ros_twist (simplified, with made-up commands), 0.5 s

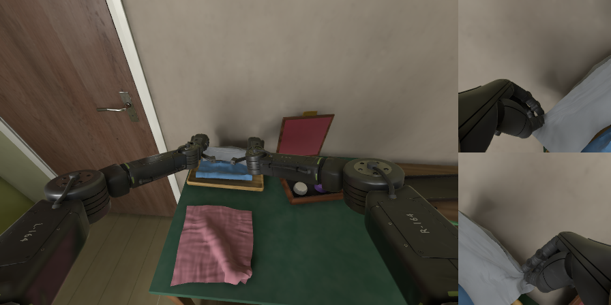R 724 -97 109, 53 -6 -85, 84 -9 53, 0, tips 14 33 104, 22 40 105, 4 41 105, -9 36 47, -18 35 43. L 746 104 108, 52 -6 -85, -84 9 -53, 0, tips 15 -38 103, 20 -48 105, 4 -44 104, -8 -36 47, -18 -35 43. Base. Head 0 41. Camera 140 0 605, 75 0 -66, 0 -100 0

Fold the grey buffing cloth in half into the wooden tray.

right_twist: {linear: {x: -0.096, y: 0.010, z: -0.074}, angular: {x: -0.03, y: -0.25, z: 0.00}}
right_gripper: {position: 0.000}
right_thumb: {thumb_x: 0.000, thumb_y: 0.000, thumb_z: 0.000}
right_index: {index_x: 0.000, index_y: 0.000, index_z: 0.000}
right_middle: {middle_x: 0.000, middle_y: 0.000, middle_z: 0.000}
right_ring: {ring_x: 0.000, ring_y: 0.000, ring_z: 0.000}
right_little: {little_x: 0.000, little_y: 0.000, little_z: 0.000}
left_twist: {linear: {x: -0.095, y: 0.011, z: -0.074}, angular: {x: -0.02, y: -0.22, z: 0.00}}
left_gripper: {position: 0.000}
left_thumb: {thumb_x: 0.000, thumb_y: 0.000, thumb_z: 0.000}
left_index: {index_x: 0.000, index_y: 0.000, index_z: 0.000}
left_middle: {middle_x: 0.000, middle_y: 0.000, middle_z: 0.000}
left_ring: {ring_x: 0.000, ring_y: 0.000, ring_z: 0.000}
left_little: {little_x: 0.000, little_y: 0.000, little_z: 0.000}
cmd_vel: {linear: {x: 0.000, y: 0.000}, angular: {z: 0.000}}
head: {pan: 0.00, tilt: 0.00}
